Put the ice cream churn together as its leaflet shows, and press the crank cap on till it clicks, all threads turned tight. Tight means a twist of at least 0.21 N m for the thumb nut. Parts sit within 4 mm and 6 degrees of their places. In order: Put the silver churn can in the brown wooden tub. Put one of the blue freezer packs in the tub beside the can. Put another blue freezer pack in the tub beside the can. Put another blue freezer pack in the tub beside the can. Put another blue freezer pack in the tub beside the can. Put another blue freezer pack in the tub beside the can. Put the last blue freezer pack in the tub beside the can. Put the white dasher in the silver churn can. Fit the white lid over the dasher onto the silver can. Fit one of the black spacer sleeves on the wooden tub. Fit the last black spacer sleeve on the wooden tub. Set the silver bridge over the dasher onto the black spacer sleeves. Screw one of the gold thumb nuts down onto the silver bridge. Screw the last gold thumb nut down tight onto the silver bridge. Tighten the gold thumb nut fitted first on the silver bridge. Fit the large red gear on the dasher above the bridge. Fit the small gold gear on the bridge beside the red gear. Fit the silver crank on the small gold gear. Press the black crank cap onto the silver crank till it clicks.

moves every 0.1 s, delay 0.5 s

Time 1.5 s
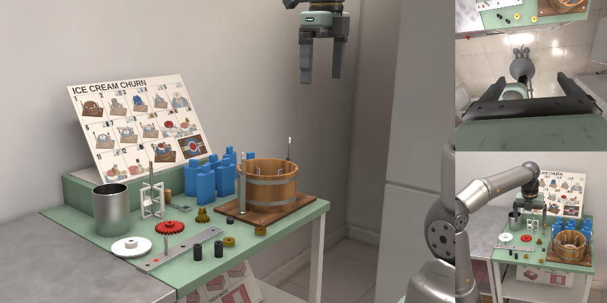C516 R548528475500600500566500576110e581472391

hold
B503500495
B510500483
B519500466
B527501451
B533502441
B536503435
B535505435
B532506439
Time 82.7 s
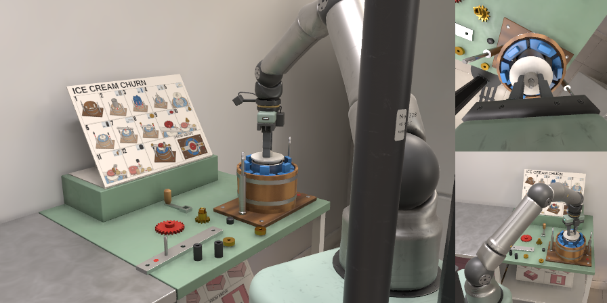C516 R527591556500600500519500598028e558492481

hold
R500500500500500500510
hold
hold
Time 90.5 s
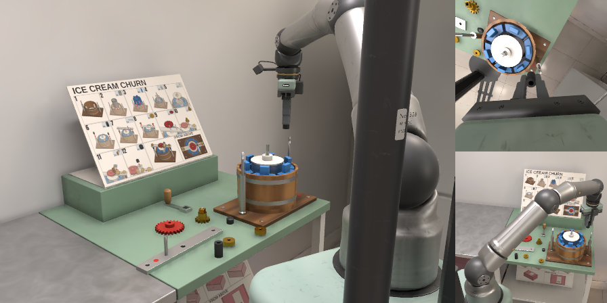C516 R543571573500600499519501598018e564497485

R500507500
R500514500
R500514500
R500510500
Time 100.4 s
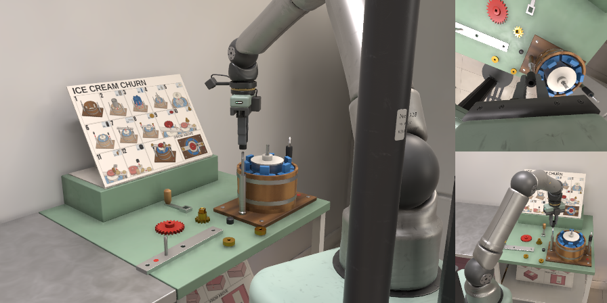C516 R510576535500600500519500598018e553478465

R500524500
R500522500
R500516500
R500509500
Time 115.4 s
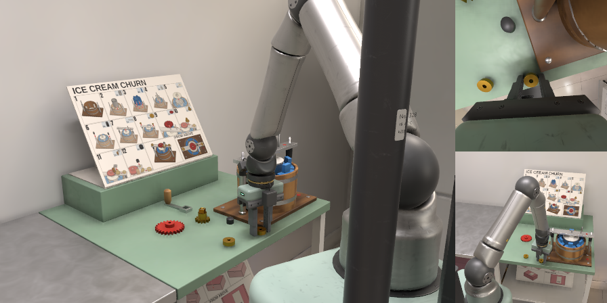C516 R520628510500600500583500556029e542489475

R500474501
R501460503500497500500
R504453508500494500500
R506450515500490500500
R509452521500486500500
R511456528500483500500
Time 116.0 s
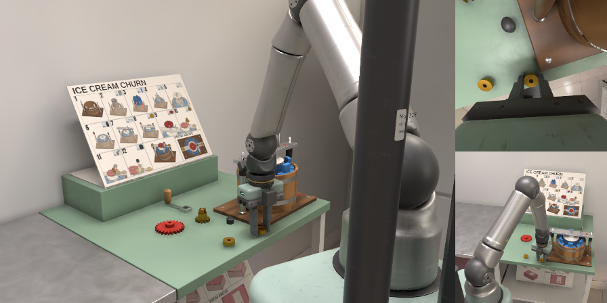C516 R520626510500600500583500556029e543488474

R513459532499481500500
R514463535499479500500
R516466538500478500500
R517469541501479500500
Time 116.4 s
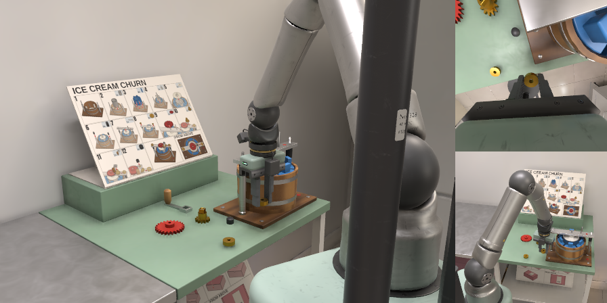C516 R522604515500600500575500566029e553476463

R517472543501479500500
R518476544500478500500
R518479545500479500500
R519483547501481500500
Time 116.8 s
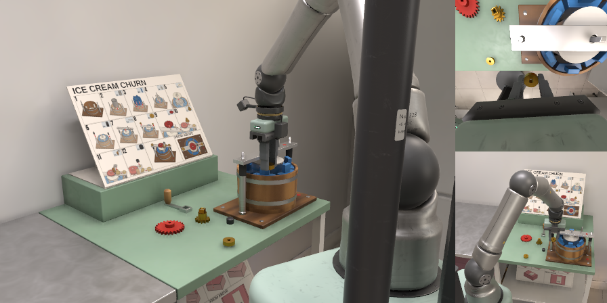C516 R527588527500600499555501583029e559475462

R519487548501483500500
R520497548500486500500
R519506545500489500500
R512514532501494500500
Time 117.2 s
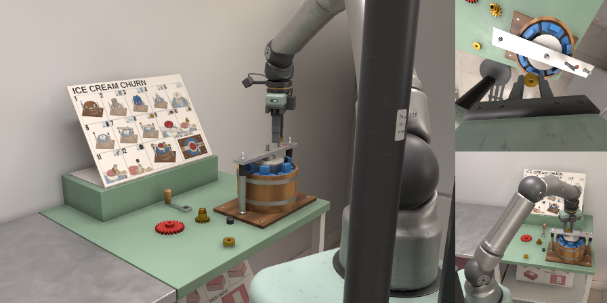C516 R535574549500600499521501598029e565483472

R506518516
R502512506
hold
hold
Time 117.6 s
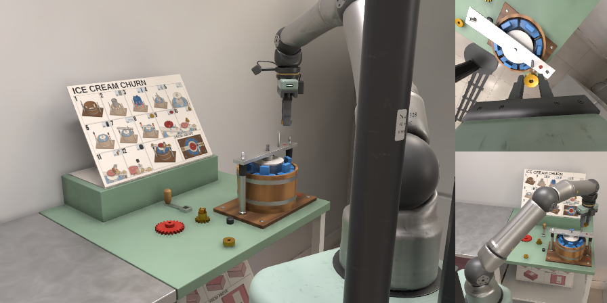C516 R543570570500600499496501600029e567499486

hold
R499507500
R498513499
R499513499
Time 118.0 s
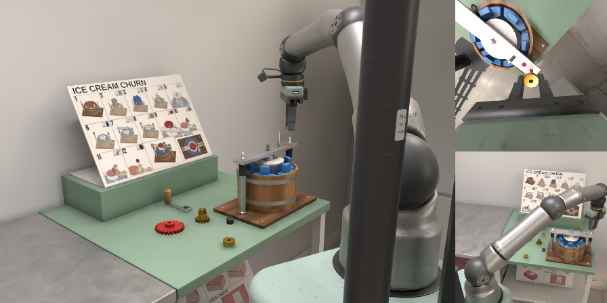C516 R546576577500600500493500600029e566504489

R500509500
R500508500
R500510500
R500509500
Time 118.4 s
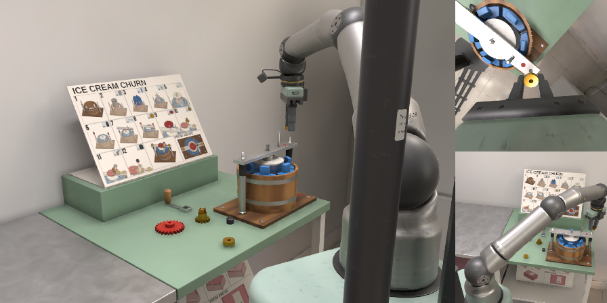C516 R545577577500600500493500600029e566504490

R500507500
hold
R500501500500503500500
R500501500500523500500
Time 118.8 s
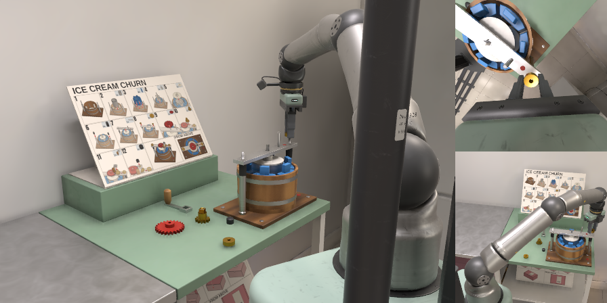C516 R545582576500600500493500600029e567506490

R500501500500545500500
R500501499500554500500
R500501499500555500500
R500501499499556500500
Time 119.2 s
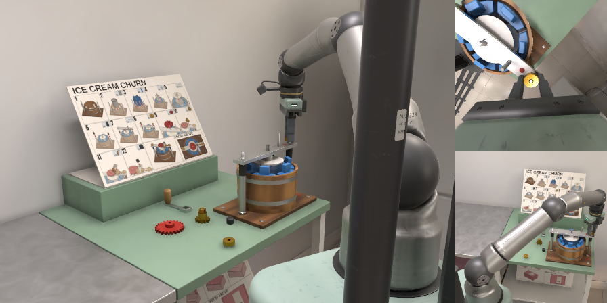C516 R545585577500600500493500600029e567506491

R499501499499556500500
R499501499500556500500e492498499
R499501499500556500500
R499501499499555500500
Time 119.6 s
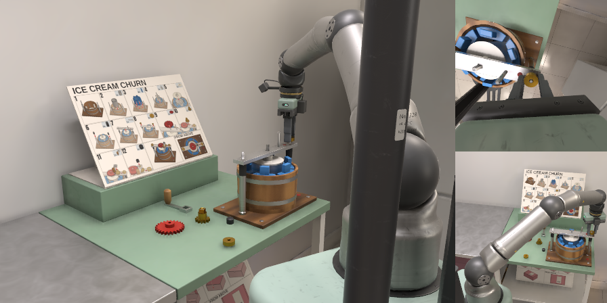C516 R545585577500600500557500582029e562505490

R499501499499555500500
R499501499500555500500
R499501499500556500500
R499501499500556501500
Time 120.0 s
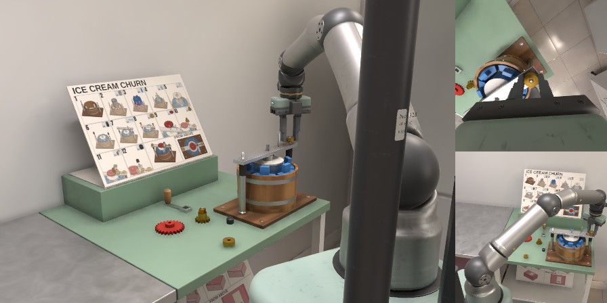C516 R545585577500600501599500510029e558504489

R498501499500555500500
R498501499500555500500
R498501499500556501500
R498501499500556501500
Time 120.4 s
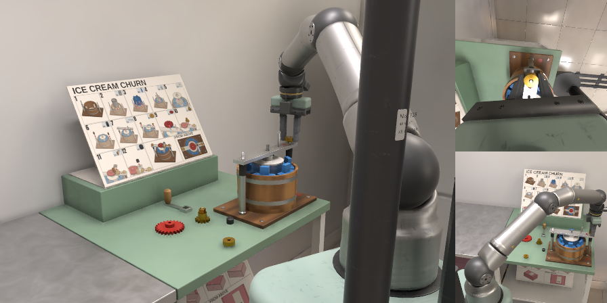C516 R546585577500600500580500440029e554504489

R498501500500555500500
R498502500500555500500
R498501500500552500500
R498501500500532500500
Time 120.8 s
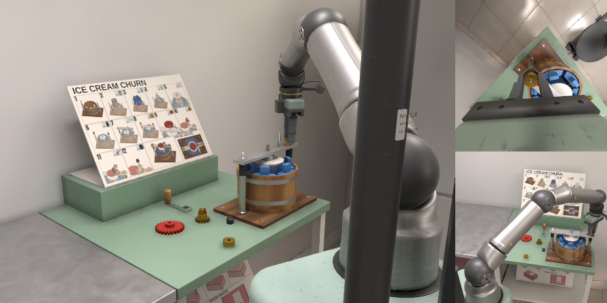C516 R546585577500600500507500400029e549505489

R499501500500510500500
hold
hold
R499502500500500500510
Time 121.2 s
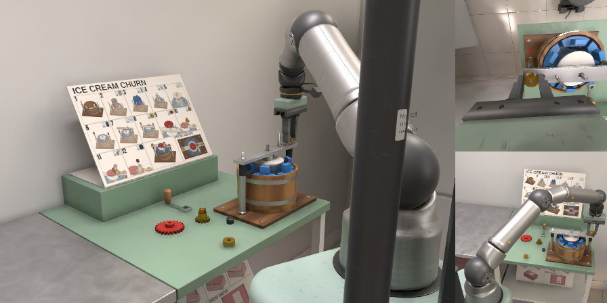C516 R546585576500600500423500437029e543506488

R499502500500500500507
R499501500
hold
R500499500500487500500
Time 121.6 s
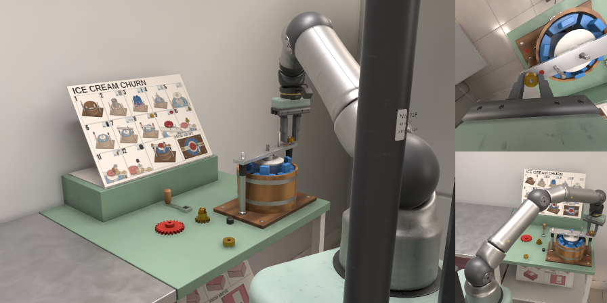C516 R546585576500600500412500452029e543506488

R500500500500465500500
R501500501500450500500
R500500500500445500500
R500500500500445500500
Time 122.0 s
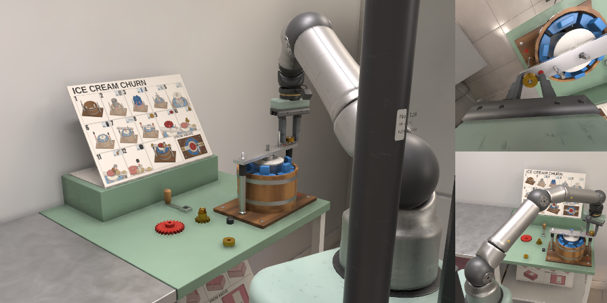C516 R545585576500600500412500452036e542507488

R500499500500445500500
R500499500500446500500
R500499500500445500500
R500500500499445500500e515500502
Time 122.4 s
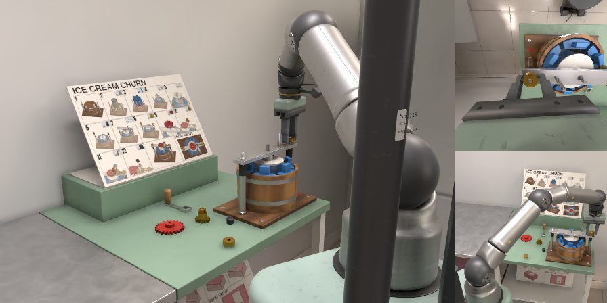C516 R545585576500600500451500413036e545506488

R501500500499446500500
R501500500500446501500
R499500500500445501500
R500500500500445500500
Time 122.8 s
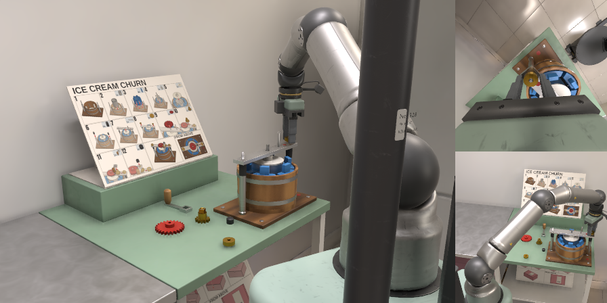C516 R545585576500600500533500406036e549504488

R500500500500445500500
R500500500500445500500
R500500500500445500500
R500500500500445500500
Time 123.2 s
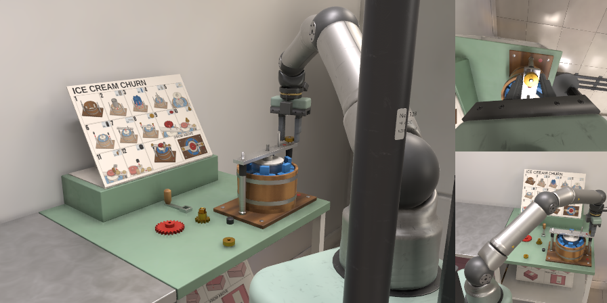C516 R545585576500600500593500462036e555504489

R500500500500445500500
R500500500500446500500
R500500500500446500500
R500501500500445500500
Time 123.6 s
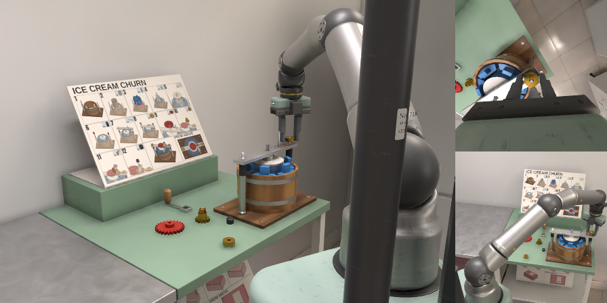C516 R545585576500600500590500544036e560505490

R500501500500445500500
R500500500500445500500
R500499500500445500500
R500500500500446501500e513506501
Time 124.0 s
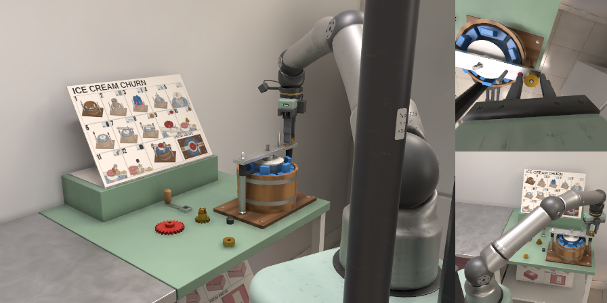C516 R545585576500600500526500596036e564506491

R500501500500446501500
R501500500500458500500
R499499500501480500500
hold
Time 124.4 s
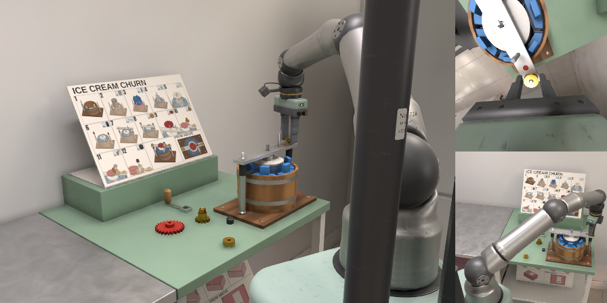C516 R545585576500600500436501577036e569508491

R500500500500500500500
hold
hold
R500501500500500500478
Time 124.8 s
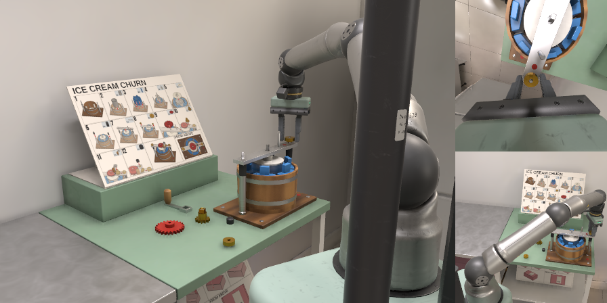C516 R545585576500600500404500528036e573509492

hold
hold
hold
R499500500500513500500
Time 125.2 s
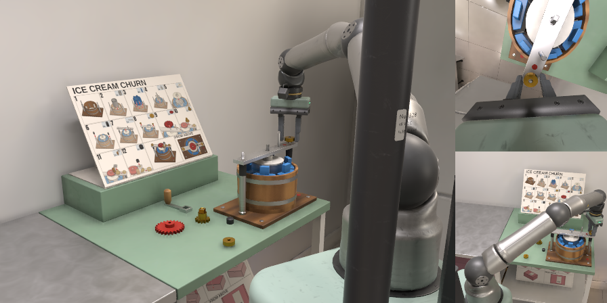C516 R545585576500600500404500528036e573509492

R499500500500535500500
R499501500500550500500
R500501500500554500500
R500501500500555500500
R500501500500555500500
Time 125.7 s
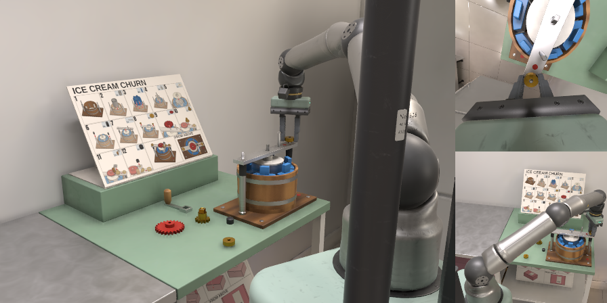C516 R545585576500600500404500528029e573509492

R500501500500555500500
R500501500500555500500
R500501500500555500500
R500501499500555500500
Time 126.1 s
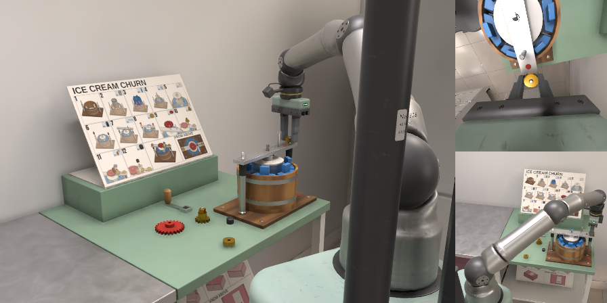C516 R545585576500600500451500587029e568507491

R500501499500555500500e493498499
R500501499500554500500
R500501499500555500500
R499501499500555500500
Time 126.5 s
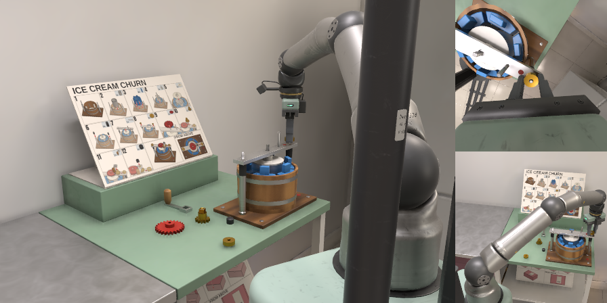C516 R545585577500600500533500594029e563506490

R499501499499555500500
R499501499499555500500
R499501499500555500500
R499501499500555500500
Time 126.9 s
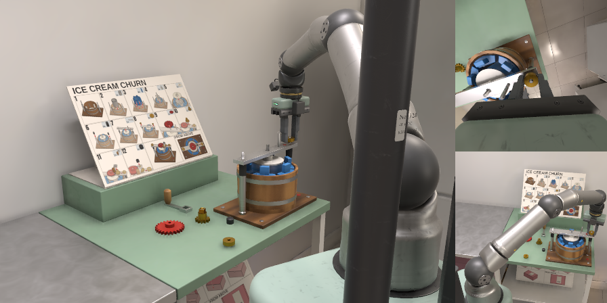C516 R545585577500600500592500538029e560505490

R499501499500554500500
R499501499500554500500
R499501499500555500500
R498501499500555500500
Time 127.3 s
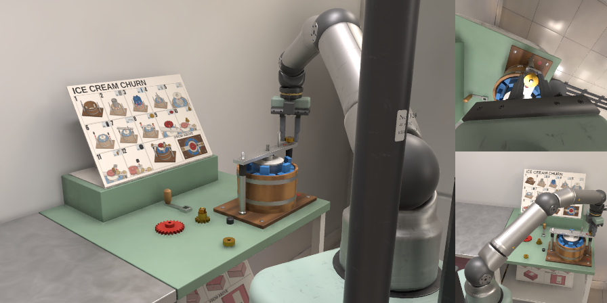C516 R546585577500600500589500455029e555505489

R498501499500555500500
R498501500500555500500
R499501500500555500500
R499501500500555500500
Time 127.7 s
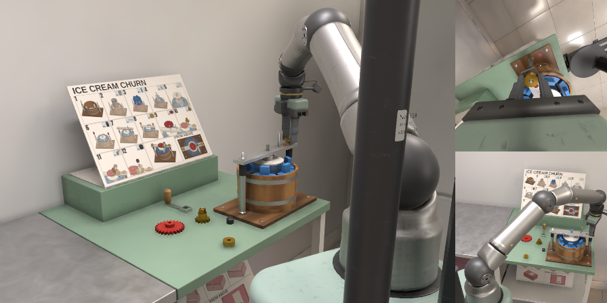C516 R546585577500600500537500407029e551505489

R499501500500542500500
R499501500500520500500
hold
hold
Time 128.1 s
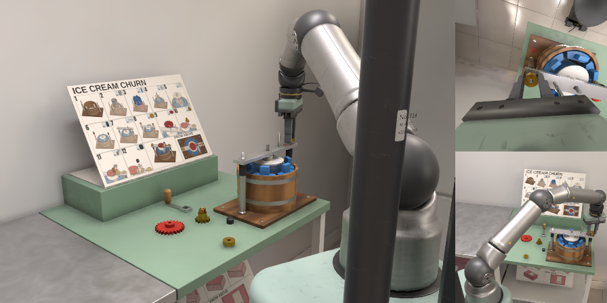C516 R546585576500600500454500411029e546506488

R499501500500499500510
R499501500500499500507
hold
hold
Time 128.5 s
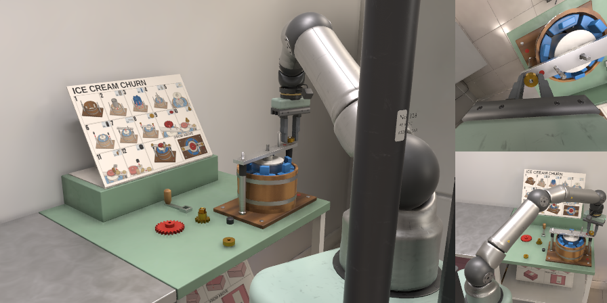C516 R546585576500600500412500452029e542507488

R500499500500496500500
R500499500500477500500e509496500
R501500500500456500500
R501500500500447500500
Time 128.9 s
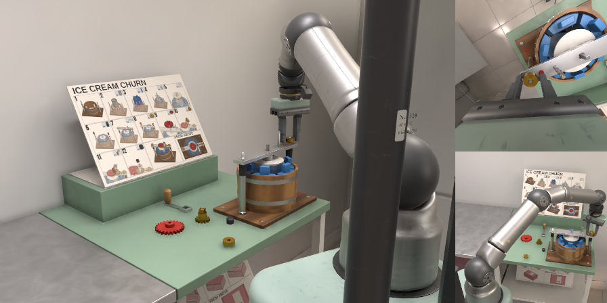C516 R545585576500600500412500452036e542507488

R499500500500445500500
R500500500500445501500
R501500500500445501500
R500500501500445500500
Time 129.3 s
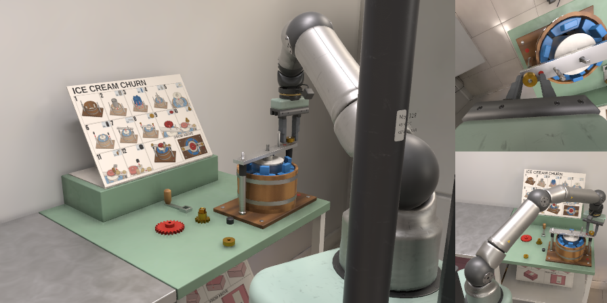C516 R545585576500600500427500432036e545506488

R499500500500446500500
R500500500500446500500
R501500500500445500500
R500500500500445500500
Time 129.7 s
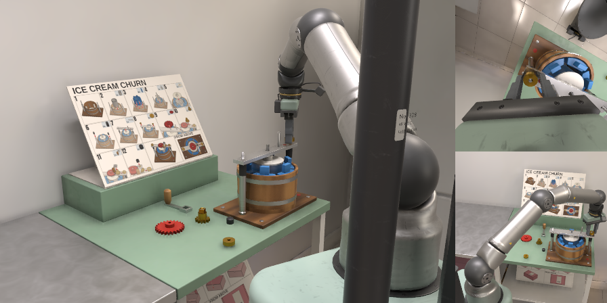C516 R545585576500600500502500400036e550505489

R500500500500445500500
R500500500500445500500
R500500500500446500500
R500500500500446500500
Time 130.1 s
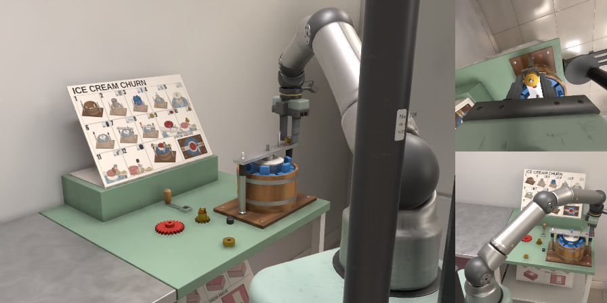C516 R545585576500600500569500427036e554504489

R500500500500445500500
R500500500500445500500
R500500500500445500500
R500500500500445500500
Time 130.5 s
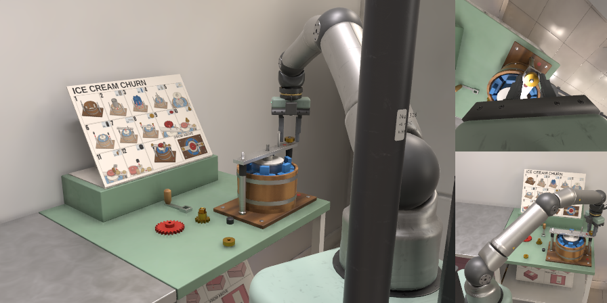C516 R545585577500600500600500504036e558505490

R500501500500445500500
R500501500500445500500
R500500500500445500500
R500499500500445500500e513504501
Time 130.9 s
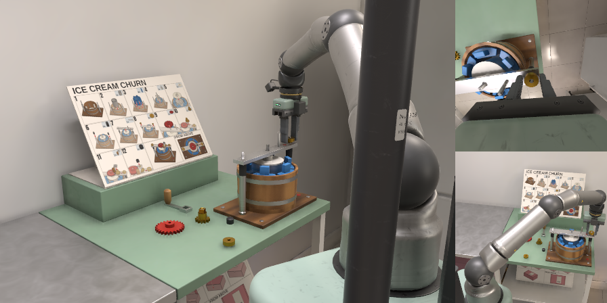C516 R545585576500600500564500577036e562505490

R500500500500446500500
R500501500500446500500
R500500500500449500500
R500500500500468500500
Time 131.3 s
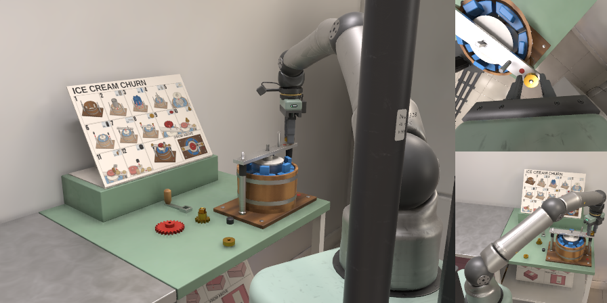C516 R545585576500600500484500599036e567507491

hold
R499500500500499501500
hold
R500500500500500500478
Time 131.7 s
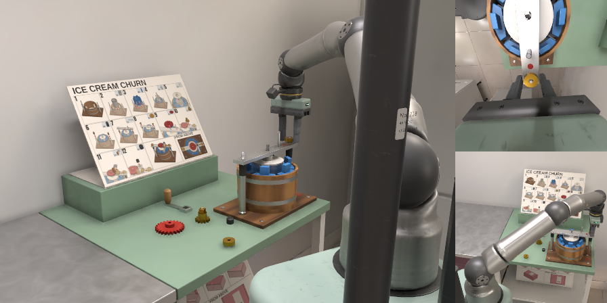C516 R545585577500600500416500554036e571509492

hold
hold
hold
R499500500500504500500
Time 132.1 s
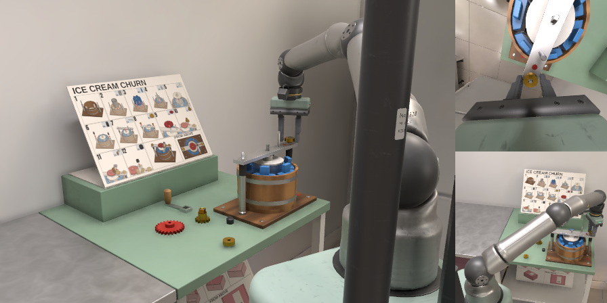C516 R545585577500600500404500528036e573510492

R499500500500524500500
R499500500500545500500
R499500500500553500500
R499500500500554500500
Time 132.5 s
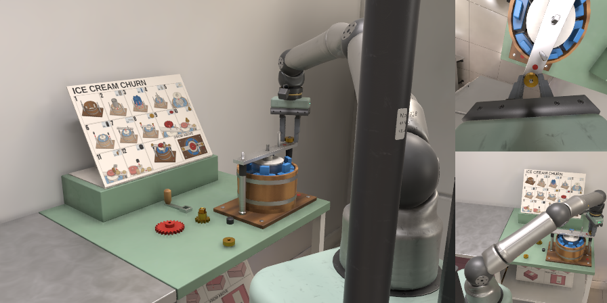C516 R545585576500600500404500528029e573510492

R500500500500555500500
R500500500500555500500
R500500500500555500500
R499500500500555500500
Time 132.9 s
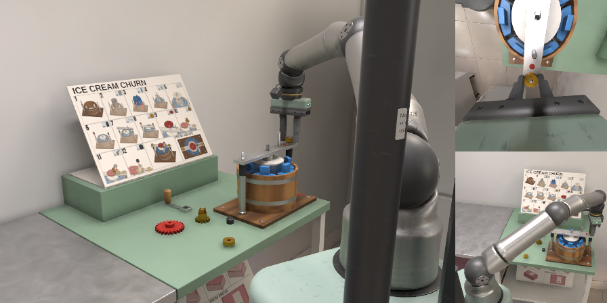C516 R545585576500600500427500568029e570508492

R499500500500554500500e492498499
R500500499500555500500
R500500499500555500500
R499500499500554500500
